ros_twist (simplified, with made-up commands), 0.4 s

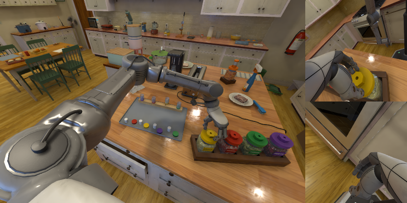R -20 -318 472, 0 0 -100, -93 -37 0, 30, tips 15 28 134, 25 74 135, 6 74 135, -11 74 131. L 590 14 1086, 0 2 -100, 38 92 2, 51, tips 13 -17 135, 26 -84 136, 6 -84 136, -11 -44 70. Base. Head 35 40. Camera 124 49 1601, 62 44 -65, 57 -82 0

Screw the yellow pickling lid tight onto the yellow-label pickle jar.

right_twist: {linear: {x: 0.000, y: 0.000, z: 0.000}, angular: {x: 0.00, y: 0.00, z: 0.00}}
right_gripper: {position: 0.030}
right_thumb: {thumb_x: 0.000, thumb_y: 0.000, thumb_z: 0.000}
right_index: {index_x: 0.000, index_y: 0.000, index_z: 0.000}
right_middle: {middle_x: 0.000, middle_y: 0.000, middle_z: 0.000}
right_ring: {ring_x: 0.000, ring_y: 0.000, ring_z: 0.000}
left_twist: {linear: {x: -0.002, y: 0.000, z: 0.001}, angular: {x: 0.00, y: 0.01, z: 1.40}}
left_gripper: {position: 0.050}
left_thumb: {thumb_x: 0.000, thumb_y: 0.000, thumb_z: 0.000}
left_index: {index_x: 0.000, index_y: 0.000, index_z: 0.000}
left_middle: {middle_x: 0.000, middle_y: 0.000, middle_z: 0.000}
left_ring: {ring_x: 0.000, ring_y: 0.000, ring_z: 0.000}
cmd_vel: {linear: {x: 0.000, y: 0.000}, angular: {z: 0.000}}
head: {pan: 0.00, tilt: 0.00}
